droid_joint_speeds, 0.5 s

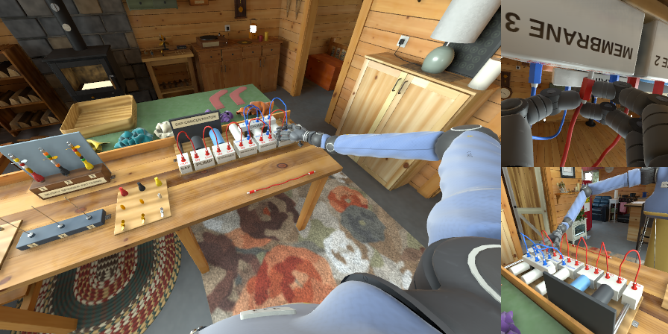R joints 68 61 -103 80 18 7 -11, 995 -456 110, 86 44 -24, -47 88 -8, 4, tips 0 -16 158, 15 17 161, -15 4 159. Torso joints 757. Base. Head -16 46. Camera 118 -15 762, 67 -19 -71, -28 -96 0

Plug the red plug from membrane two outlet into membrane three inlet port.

[-0.05, -0.02, 0.02, -0.01, 0.03, -0.01, 0.04, 1.00, 0.000, 0.000, 0.000, 0.000, 0.000, 0.000, 0.000, 0.000, 0.000, 0.000, 0.000, 0.000, 0.000, 0.00, 0.00]
